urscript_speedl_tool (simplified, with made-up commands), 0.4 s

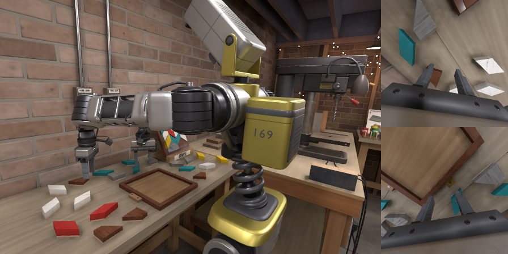R -215 377 904, 0 100 0, -95 0 -31, 51. L -412 376 776, 0 100 1, 8 1 -100, 51. Base. Camera 439, 1 20 98, 100 -4 0

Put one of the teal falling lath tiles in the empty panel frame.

right: speedl(in_tool([0.000, 0.000, 0.000, 0.00, 0.00, 0.00]), a=5)
right: rq_move(136)
left: speedl(in_tool([0.000, 0.000, 0.000, 0.00, 0.00, 0.00]), a=5)
left: rq_move(136)
set_base([0.126, 0.000, -0.004])
